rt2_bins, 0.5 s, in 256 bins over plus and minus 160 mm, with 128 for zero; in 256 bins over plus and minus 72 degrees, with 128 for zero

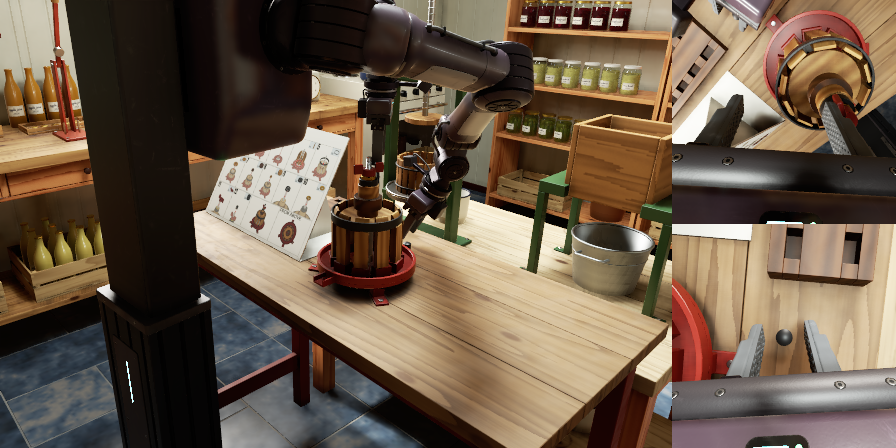R 530 -31 48, -5 47 -88, 100 10 0, 38. L 411 -31 256, -1 0 -100, -82 -58 0, 76. Base. Camera -487 -757 564, 67 64 -38, 69 -73 1

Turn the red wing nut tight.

0 128 128 128 128 128 128 167 91 117 127 128 128 128 78 128 128 128
